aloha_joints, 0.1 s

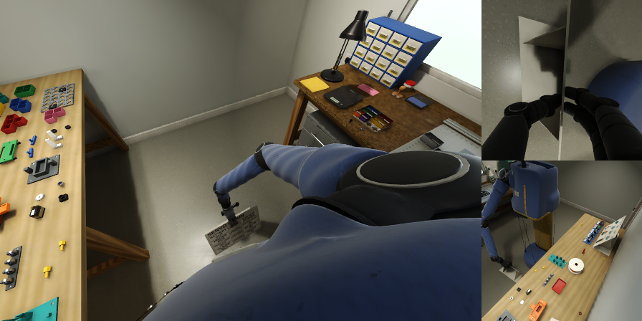R joints 44 17 -117 53 -47 -4 -48, 476 -177 258, -30 -1 -95, -95 1 30, 0, tips 0 -8 174, 15 11 177, -15 11 177. Torso joints 751. Base. Camera 119 -41 1556, 50 -29 -82, -50 -87 0
[0.775, 0.295, -2.036, 0.930, -0.826, -0.063, -0.832, 0.00, 0.000, -0.008, 0.174, 0.015, 0.011, 0.177, -0.015, 0.011, 0.177, 0.751, 0.000, 0.000, 0.000]

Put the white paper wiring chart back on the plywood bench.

[0.777, 0.342, -2.029, 1.041, -0.825, -0.119, -0.797, 0.00, 0.000, 0.014, 0.161, 0.015, -0.008, 0.168, -0.015, -0.007, 0.168, 0.751, 0.000, 0.000, 0.000]
